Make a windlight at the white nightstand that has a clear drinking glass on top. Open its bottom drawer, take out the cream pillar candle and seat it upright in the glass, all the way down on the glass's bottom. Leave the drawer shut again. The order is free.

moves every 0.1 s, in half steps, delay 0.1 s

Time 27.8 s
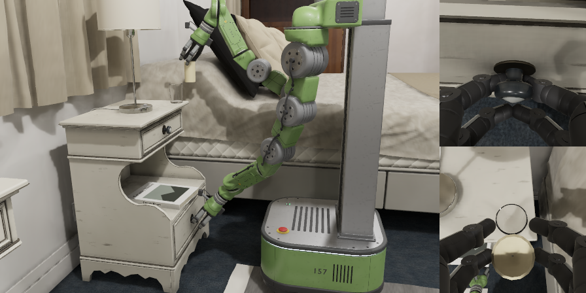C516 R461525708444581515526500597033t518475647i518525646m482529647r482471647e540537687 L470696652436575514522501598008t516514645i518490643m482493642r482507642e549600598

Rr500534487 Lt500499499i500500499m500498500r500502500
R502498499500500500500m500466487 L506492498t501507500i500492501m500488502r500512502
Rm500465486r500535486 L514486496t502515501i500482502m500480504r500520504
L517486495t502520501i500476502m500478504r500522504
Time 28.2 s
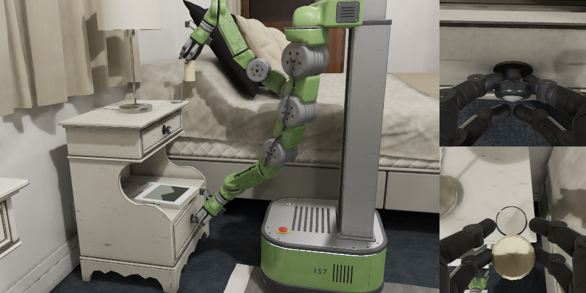C516 R461525708443581515526500597033t518475647i518525646m482529647r482471647e540537687 L471695653434574516524500597019t516519645i518484644m482489643r482511643e551601596

Rm500464486r500536486 Lt501511501i500478501e512508486
Rm500464485r500536485 Lt501503500i500493501m500491501r500509501
R502498499m500463485r500537485 Li500502500
L500498500i500506500
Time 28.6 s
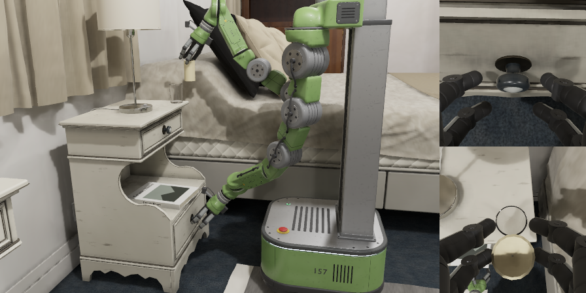C516 R461525708443581515526500597033t518475647i518525646m482528647r482472647e540537687 L473693652434573517525500597059t518536647i518460646m482468646r482532646e554602593

Rm500462484r500538484 Lt500499500i500504500
R499498498 L504496500t500503500i500498500m500496500r500504500
R482498503m500461484r500539484 L516486497t500506500i500494500m500493500r500507500
R464498507m500461483r500539483e478486505 L529472492e513504486
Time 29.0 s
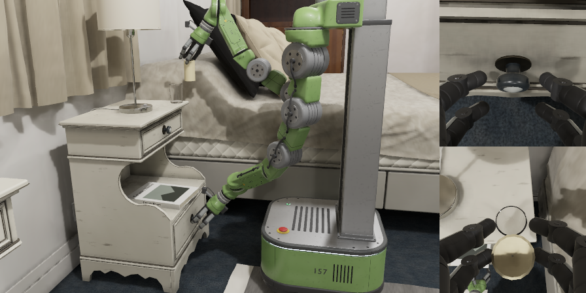C516 R461525708443581515526500597033t518475647i518525646m482528647r482472647e540537687 L473693652434573517525500597054t519535646i518465646m482466647r482534647e554602593

R446498510e475478507 L546458487e544508451
R440500513 L561446485i500499500
R452500510 L567446484
R467498505 L562444486
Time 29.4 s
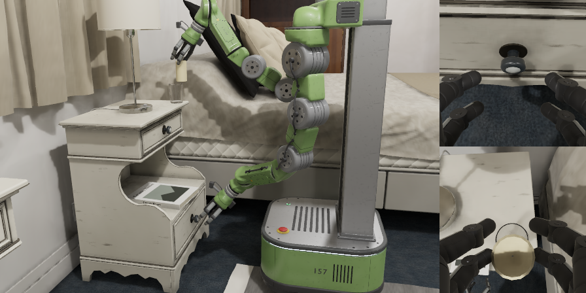C516 R450525710444581515526500597033t518475647i518525646m482528647r482472647e534533688 L483685649434573517525500597065t519540646i518460646m482460647r482540647e563603583

R482504503 L549456488
R490510502 L533470490
R496516500 L515486496
R500520500
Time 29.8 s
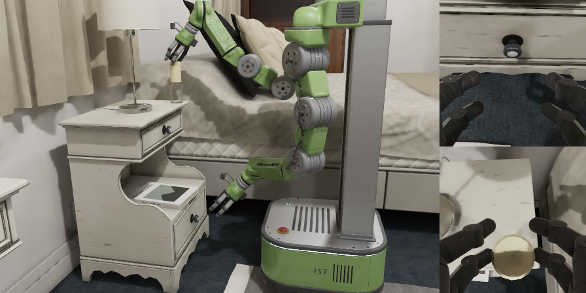C516 R445527711443581515526500597033t518475647i518525646m482528647r482472647e530533689 L493676647434573517525500597065t519540646i518460646m482460647r482540647e569602573

R502524499 L502498499
R502530499 L502498499
R502538499
R502542499
